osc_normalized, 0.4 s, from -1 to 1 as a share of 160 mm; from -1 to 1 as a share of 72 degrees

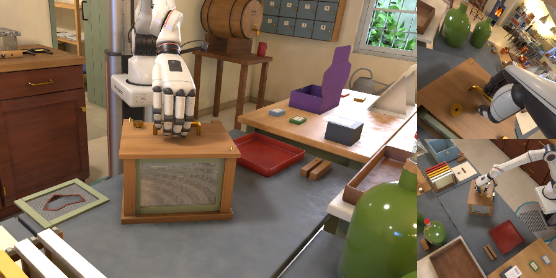R 728 -146 944, -3 -2 -100, 98 -20 -2, 27, tips 21 43 177, 30 91 178, 6 91 178, -18 91 173, -39 94 155. Base. Camera 1535 -537 1282, -79 48 -38, 49 87 8

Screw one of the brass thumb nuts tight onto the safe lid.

[-0.002, -0.002, 0.052, 0.000, 0.000, 0.000, 0.42, 0.001, -0.044, -0.001, 0.000, 0.035, -0.001, 0.000, 0.041, 0.000, 0.000, 0.037, 0.000, -0.003, 0.038, 0.001, 0.000, 0.000, 0.000]
